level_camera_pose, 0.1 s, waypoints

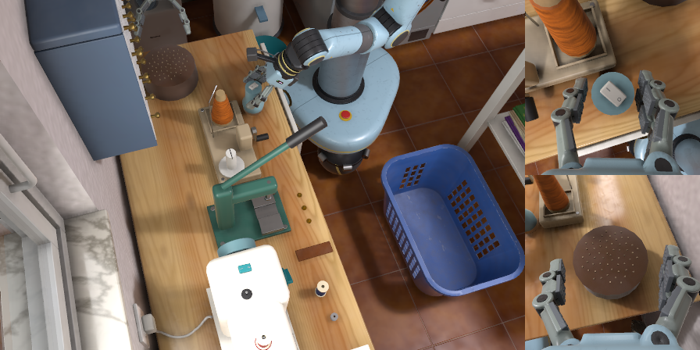R -233 1032 932, 7 59 -80, -99 -4 -11, 104. L -5 1100 802, -58 82 2, 3 0 100, 60. Camera 1161, 2 89 46, 100 -2 0
R442758483507559420401496489104 L499775450442582502503500600060

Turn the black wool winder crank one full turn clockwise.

L501763450442581502504501600060
